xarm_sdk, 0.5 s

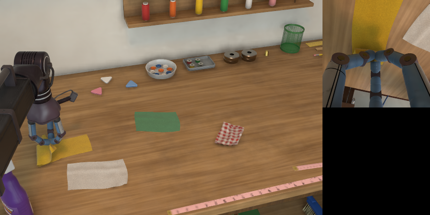R 622 304 857, 0 -1 -100, -80 -60 1, 1, tips 0 -10 143, 6 2 141, -8 3 142. Camera 84 -362 1580, 69 39 -60, 49 -87 0
arm.set_servo_cartesian([622.3, 304.0, 857.3, 179.5, -0.2, -52.8])
arm.set_gripper_position(3)
arm.move_thumb(0.0, -10.1, 143.2)
arm.move_index(6.1, 2.2, 141.4)
arm.move_middle(-7.7, 2.9, 141.7)

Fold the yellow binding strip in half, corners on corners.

arm.set_servo_cartesian([678.3, 280.6, 857.1, 179.5, -0.2, -52.8])
arm.set_gripper_position(135)
arm.move_thumb(0.0, 11.5, 128.5)
arm.move_index(-20.0, -11.6, 118.2)
arm.move_middle(19.6, -11.4, 118.8)
